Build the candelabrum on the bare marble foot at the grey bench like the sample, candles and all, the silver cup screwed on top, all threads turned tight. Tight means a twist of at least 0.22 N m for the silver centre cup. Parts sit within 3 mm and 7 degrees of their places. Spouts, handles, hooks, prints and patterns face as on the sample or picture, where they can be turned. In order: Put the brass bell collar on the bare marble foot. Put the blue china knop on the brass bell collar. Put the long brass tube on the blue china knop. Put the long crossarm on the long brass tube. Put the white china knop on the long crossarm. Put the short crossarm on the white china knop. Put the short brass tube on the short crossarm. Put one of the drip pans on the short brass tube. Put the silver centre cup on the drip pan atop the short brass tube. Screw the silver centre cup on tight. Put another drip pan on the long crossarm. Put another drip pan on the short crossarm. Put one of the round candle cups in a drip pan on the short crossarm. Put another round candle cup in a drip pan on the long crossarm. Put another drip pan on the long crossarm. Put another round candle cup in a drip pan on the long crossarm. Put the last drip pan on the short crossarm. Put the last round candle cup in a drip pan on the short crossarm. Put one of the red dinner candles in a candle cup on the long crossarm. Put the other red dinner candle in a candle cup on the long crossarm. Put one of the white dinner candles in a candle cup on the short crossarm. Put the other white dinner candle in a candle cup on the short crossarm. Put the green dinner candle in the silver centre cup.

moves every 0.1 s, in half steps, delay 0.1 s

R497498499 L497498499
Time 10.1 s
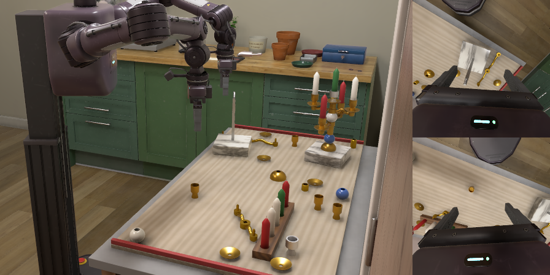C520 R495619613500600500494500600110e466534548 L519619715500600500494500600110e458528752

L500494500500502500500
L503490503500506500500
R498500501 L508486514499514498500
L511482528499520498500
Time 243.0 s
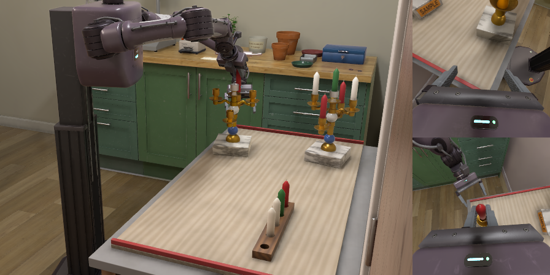C520 R536607736532571563589500455020e493543621 L540656763503573431400500496110e470564799

hold
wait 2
R498498494 L499498496
R497498493 L498496494
L498496494
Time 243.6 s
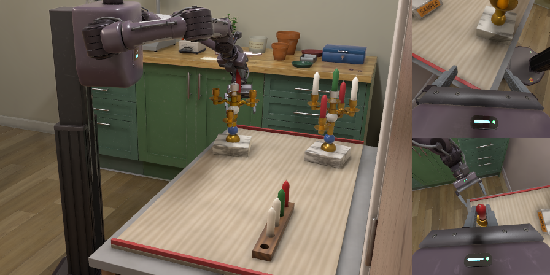C520 R536608736532571563589500455020e493543620 L541656763503572431400500496110e470564799

hold
hold
R497504499
R497512499
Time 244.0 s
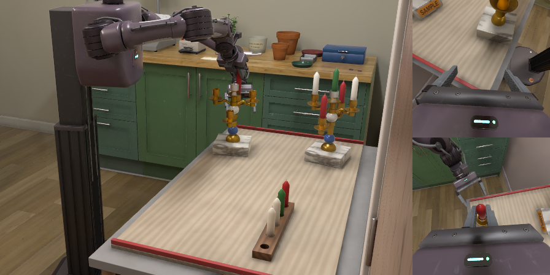C520 R536608735532571563589500455020e493543620 L541656763503572431400500496110e470564799

R497518497
R497522497
R497522499
R499524496
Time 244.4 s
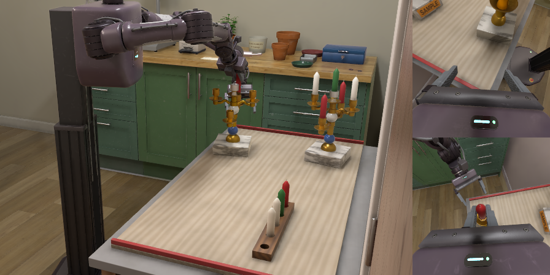C520 R536612736532571563589500455020e494545621 L541656763503573431400500496110e470564799

R499528496
R499526496
R499518496
hold
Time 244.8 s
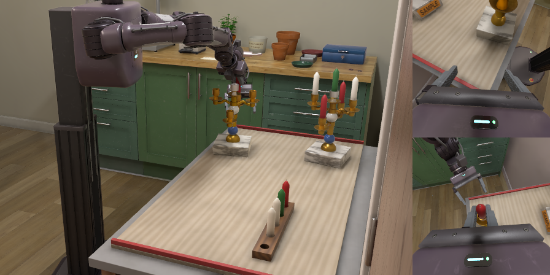C520 R536616736532570563589500455020e494547621 L541656763503572431400500496110e470564799

R499504496
R499500496
hold
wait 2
R499500496500500500513
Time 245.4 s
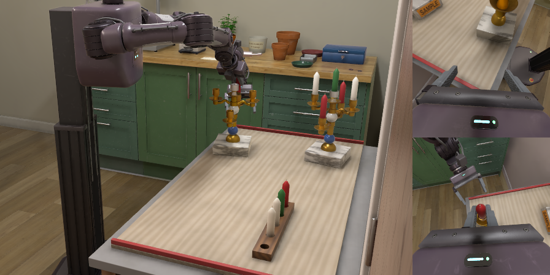C520 R536616736532571563589500455020e494547621 L541656763503572431400500496110e470564799

hold
hold
hold
hold
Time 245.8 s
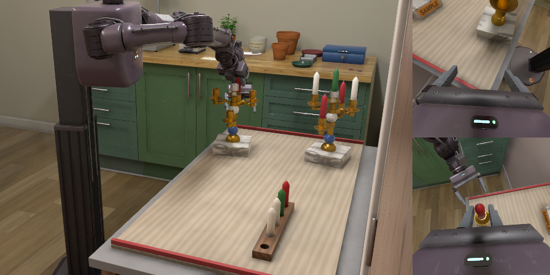C520 R536616735532571563589500455033e494548621 L541656763503572431400500496110e470564799

R496496500
hold
hold
hold
R494492490
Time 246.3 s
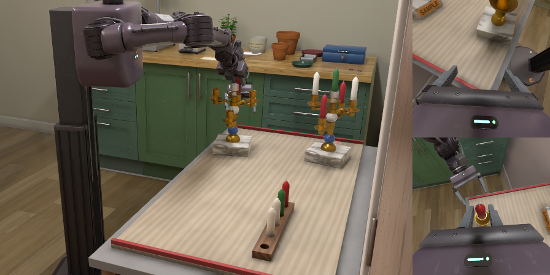C520 R536616735532571563589500455033e494547621 L541656763503572431400500496110e470564799

R488484479
R482470464
R478460449
R486454430
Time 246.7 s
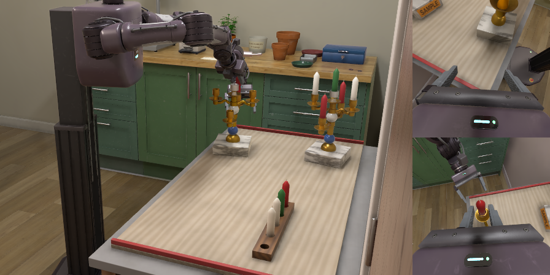C520 R533611730532571563589500455033e493544613 L541656763503572431400500496110e470564799

R497452415e478470427
R510460404498504501500
R517472399496506501500
R522486397494506502500
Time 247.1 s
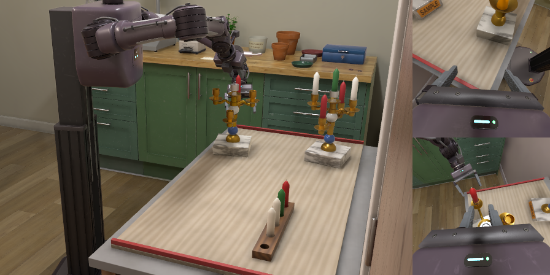C520 R534602711533571562588500453033e486538595 L541656763503572431400500496110e470564799

R526498396494506502500
R527506397496506501500
R527512397497508503500
R527518399497508503500e466504451
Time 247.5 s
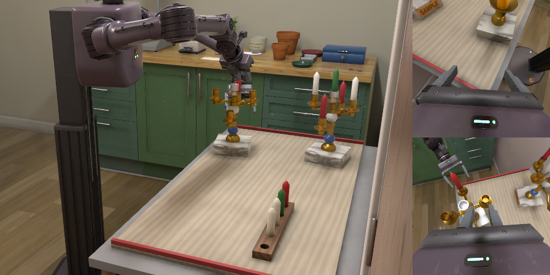C520 R539602689535574558586500449033e478539581 L541656763503572431400500496110e470564799

R527524399496506501500
R526526402496506501500
R526530402495506504500
R526534402495506504500
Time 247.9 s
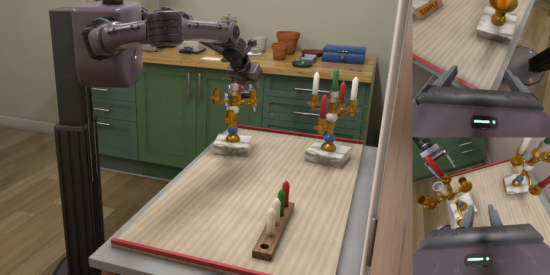C520 R546608667536576554583500444033e471542572 L541656763503572431400500496110e470564799

R526534402496506501500
R524536403496506501500
R524536403494506502500
R523538403495506504500e490506491
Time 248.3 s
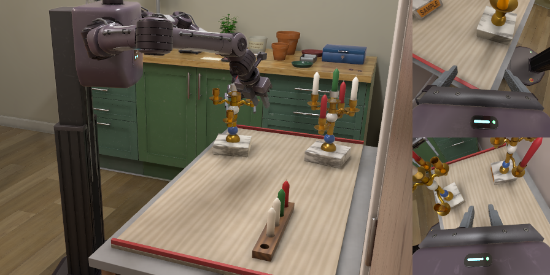C520 R552616645537578550581500441033e465545566 L541656763503572431400500496110e470564799

R523536403495504504500e493502494
R523536403494504502500
R520538402495506504500
R517538401495506504500
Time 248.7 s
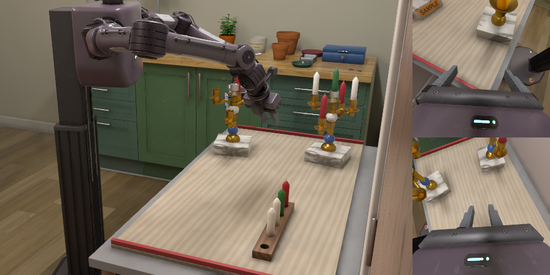C520 R557624624536581546579500438033e463547564 L541656763503572431400500496110e470564799

R517534401494504502500
R515534402495504504500
R515534402495504504500
R513534401495504504500
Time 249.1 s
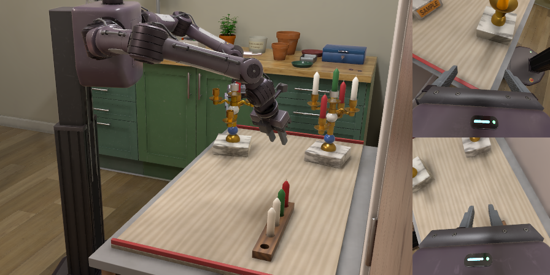C520 R561632602535584542576500435033e464549564 L541656763503573431400500496110e470564799

R509534402495504504500
R506534416494504502500
R502536433494502502500
R499530460
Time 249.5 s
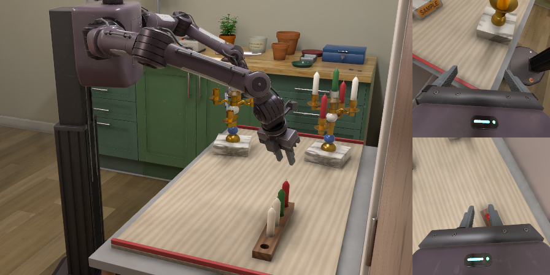C520 R563641582534586538575500434033e467553567 L541656763503573431400500496110e470564799

R498524484
R499512496
hold
hold
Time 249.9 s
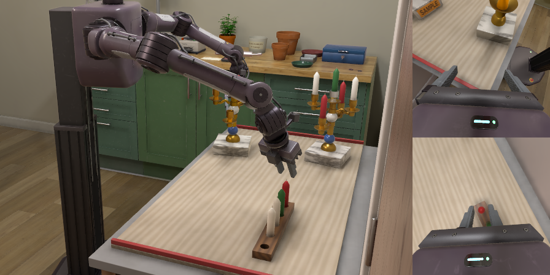C520 R563645578533587537575500434033e468555568 L541656763503573431400500496110e470564799

hold
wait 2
R497498503
hold
hold
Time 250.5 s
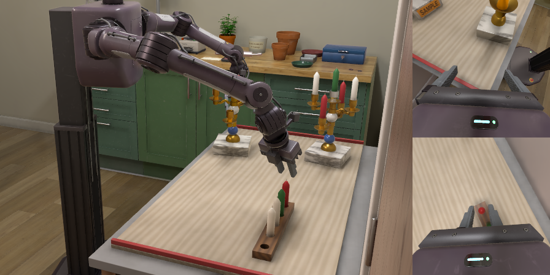C520 R563645579533587537575500434033e468554567 L541656763503573431400500496110e470564799

hold
R497508499
R497518499
R496532501
R496544501
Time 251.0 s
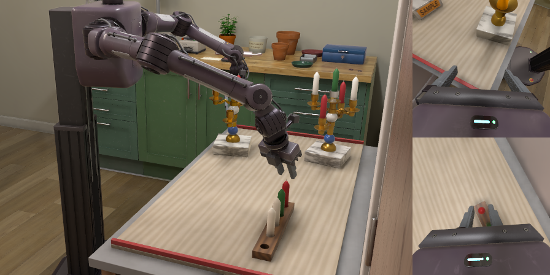C520 R564648579533587537575500434033e469557568 L541656763503573431400500496110e470564799

R498548501
R497544499
R497532499
R497520499
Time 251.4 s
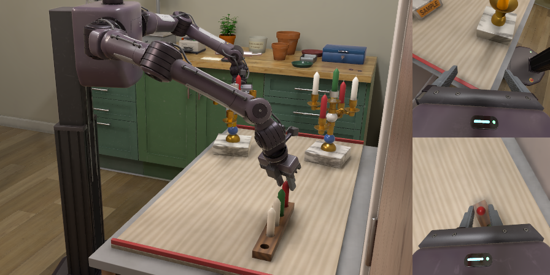C520 R563658579533587537575500434033e472562571 L541656763503573431400500496110e470564799

R496510500
hold
hold
R498496501500500500479
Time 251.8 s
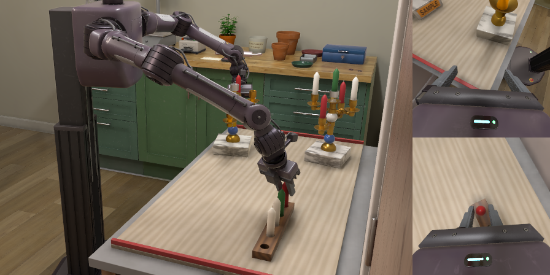C520 R563660579533587537575500434033e472563571 L541656763503573431400500496110e470564799

hold
hold
hold
hold
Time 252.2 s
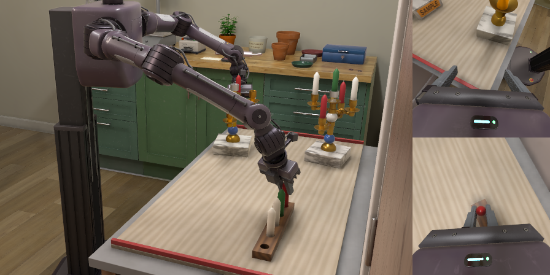C520 R564660579533587537575500434020e472563571 L541656763503573431400500496110e470564799

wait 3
R497490499
R497478499
R496464500
R495456504
R492444518
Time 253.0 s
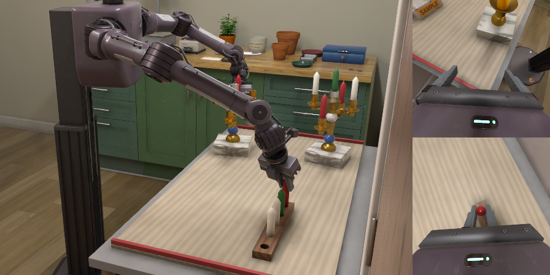C520 R564655579533587537575500433020e470559569 L541656763503573431400500496110e470564799

R487438537500502500500
R481436557500506500500
R476438570500508500500e477464485
R472440577502508499500
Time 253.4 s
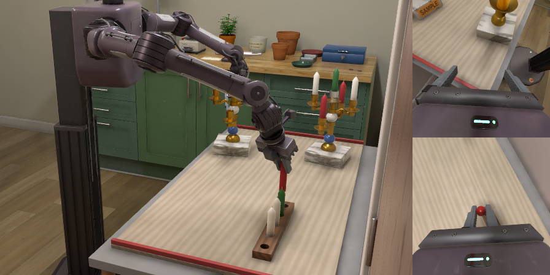C520 R560640591535587535572499431020e464551564 L541656763503573431400500496110e470564799

R468442579503510501500
R466444578501510502500
R464446578500508500500
R460452580500508500500
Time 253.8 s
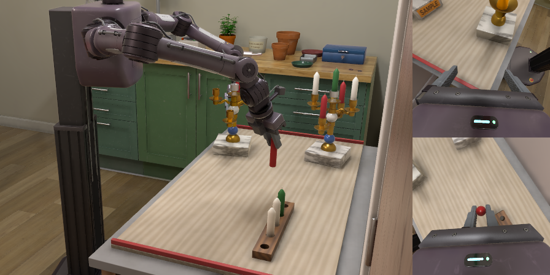C520 R554629606537587533567500426020e458546561 L541656763503572431400500496110e470564799

R459454582500510500500
R461458582500510500500
R460464584501510502500e516482513
R460466586500510500500e522478519
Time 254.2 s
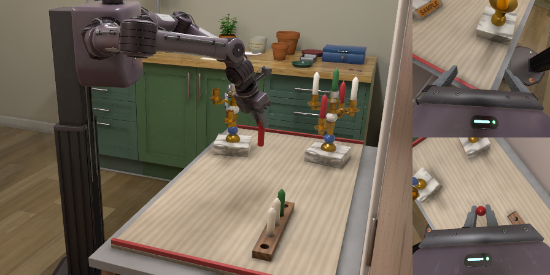C520 R546620624539587530562500421020e459543562 L541656763503572431400500496110e470564799

R460468586500508500500e529478525
R461470588500508500500e536478531
R461474588502510499500e541478540
R461476588502510499500
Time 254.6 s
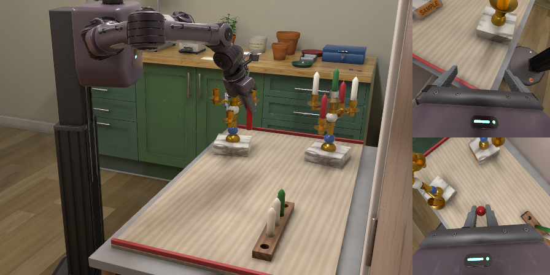C520 R537612647542587527555500416020e465538568 L541656763503572431400500496110e470564799

R462478590501508502500
R465480591501508502500
R466482588500510500500
R468486579
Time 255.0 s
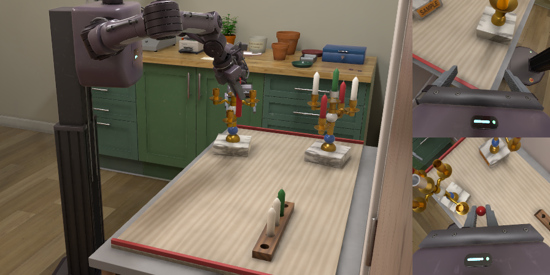C520 R530609665543587525550500413020e476533581 L541656763503573431400500496110e470564799

R472490567500504500500e533480562
R481496544
R488500524
R495500508502500499500
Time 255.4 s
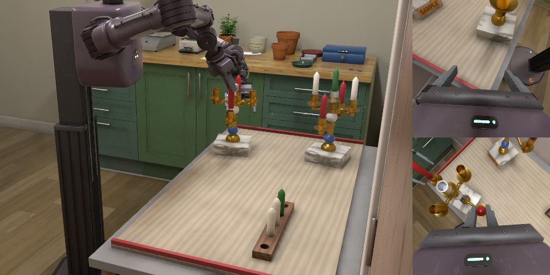C520 R526607678544587523547500412020e481530591 L541656763503572431400500496110e470564799

hold
hold
hold
R497506499
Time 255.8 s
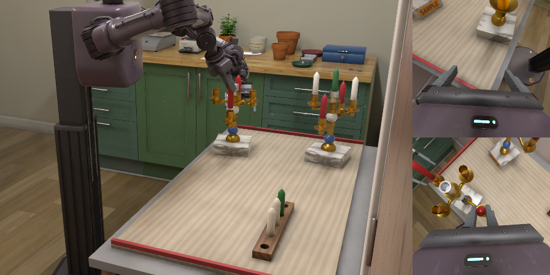C520 R526607678544587524547500412020e481530591 L541656763503572431400500496110e470564799

R497514497
R497520497
R497524497
R497524497
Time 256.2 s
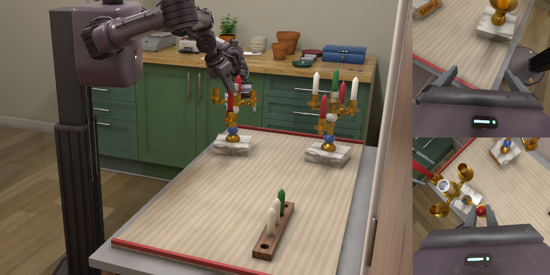C520 R526611678544587524547500412020e482532591 L541656763503572431400500496110e470564799

R497524497
R497528499
R499526498
hold
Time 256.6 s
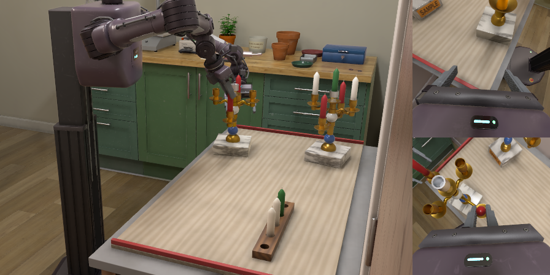C520 R525615678544587523547500412020e483534592 L540656763503573431400500496110e470564799

hold
R497504499
R497502499
R497500499
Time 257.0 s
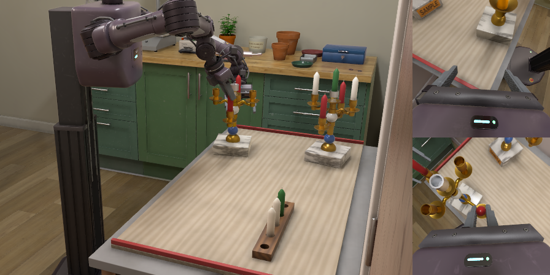C520 R526616678544587523547500412020e483534592 L541656763503572431400500496110e470564799

hold
R497500497
hold
R497500497500500500513
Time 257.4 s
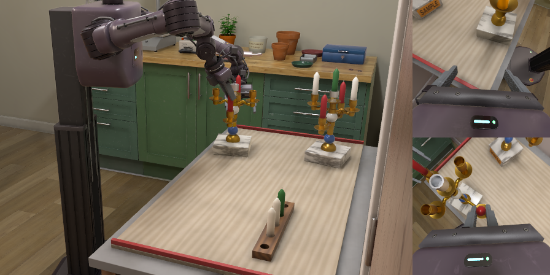C520 R526616678544587524547500412020e483534592 L541656763503572431400500496110e470564799

hold
hold
hold
hold
hold
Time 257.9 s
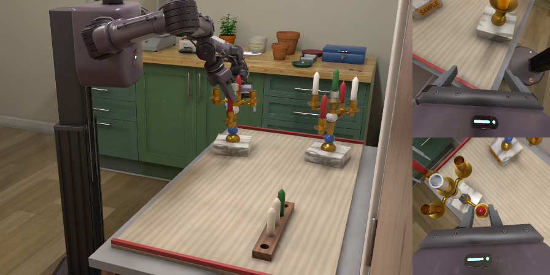C520 R526616678544587523547500412033e483534592 L541656763503572431400500496110e470564799

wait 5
R499500496
hold
hold
R497498499
R495498498
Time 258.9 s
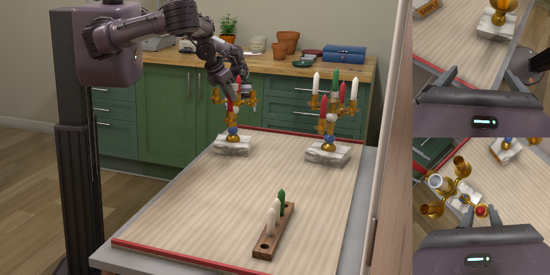C520 R526616678544587523547500412033e483534591 L541656763503572431400500496110e470564799

R489496494
R478494487
R466490479
R457488467
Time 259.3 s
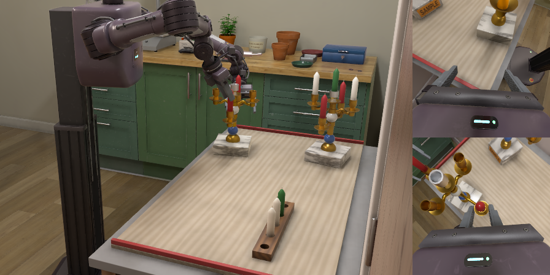C520 R522615676544587523547500412033e482534589 L541656763503572431400500496110e470564799

R463490448e468496450
R477494430e456502436
R496498412501502502500e442512424
R508504400501504502500
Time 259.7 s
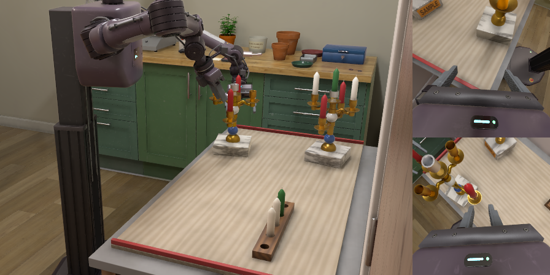C520 R517614658544587523546500411033e471534575 L541656763503572431400500496110e470564799

R518508398500504500500
R525510398500504500500
R528514401500504500500
R531516402498504501500
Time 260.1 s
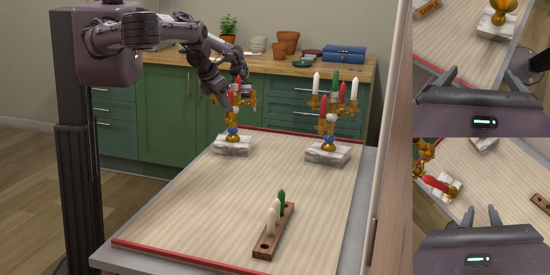C520 R522616639545587522544500410033e455542560 L541656763503573431400500496110e470564799

R533520403498506501500e450518470
R534520405
R534522405500504500500
R533524403500506500500
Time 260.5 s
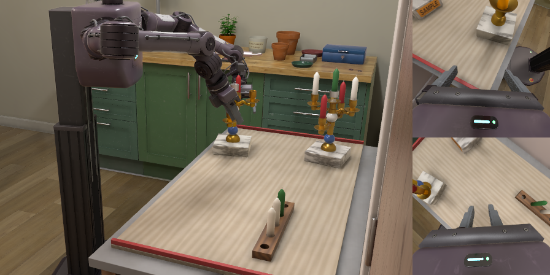C520 R530621618545587520541500409033e444546554 L541656763503572431400500496110e470564799

R531526404
R531526404499504498500
R530526405499504498500
R528526406500504500500
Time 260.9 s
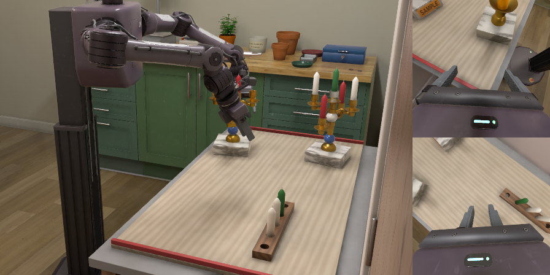C520 R537627597546587519538500408033e439550552 L541656763503573431400500496110e470564799

R525528404500504500500e503500501
R524528403500504500500
R523524403499504498500
R518526403499504498500
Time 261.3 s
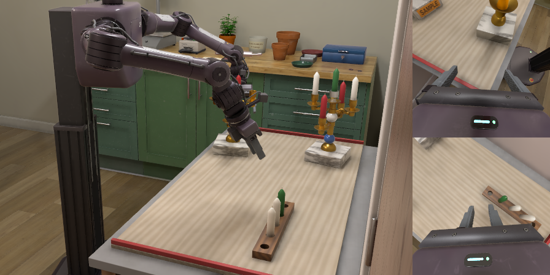C520 R543633575546587518536500407033e439551552 L541656763503573431400500496110e470564799

R515526402499504498500
R515526402500504500500
R514528402500504500500
R511526406499504498500
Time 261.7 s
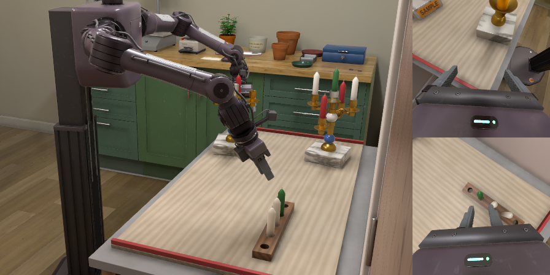C520 R547640551547587517533500406033e443553553 L541656763503573431400500496110e470564799

R505524414499504498500
R502520428
R501514452
R498510473
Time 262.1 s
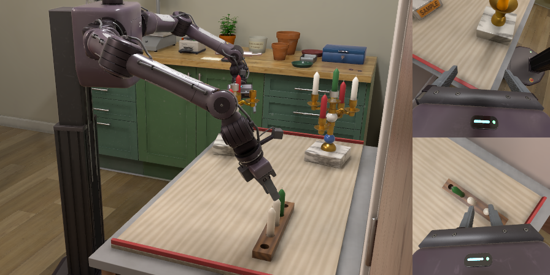C520 R548644538547587516532500405033e448556555 L541655763503573431400500496110e470564799

R498506488
hold
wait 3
R499498503
R500498504
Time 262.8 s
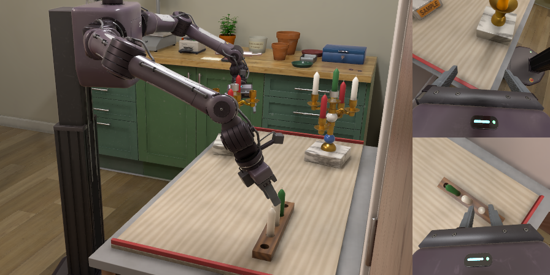C520 R548645536548587516531500405033e449556555 L541656763503573431400500496110e470564799

hold
hold
hold
R496506501
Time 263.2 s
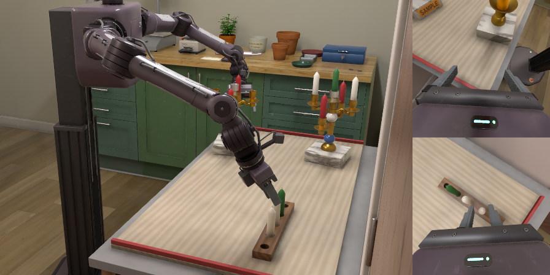C520 R548646536548587516532500405033e449556555 L541656763503573431400500496110e470564799

R496516501
R498530501
R498542501
R496548501
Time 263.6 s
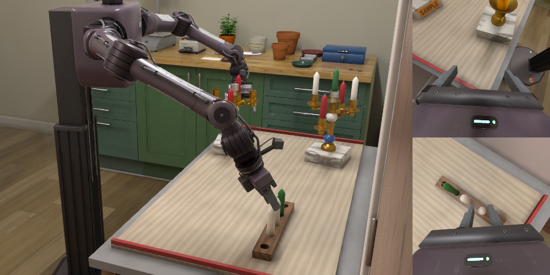C520 R548652537547587516532500405033e451559556 L541656763503573431400500496110e470564799

R497544499
R498532501
R496520501
hold
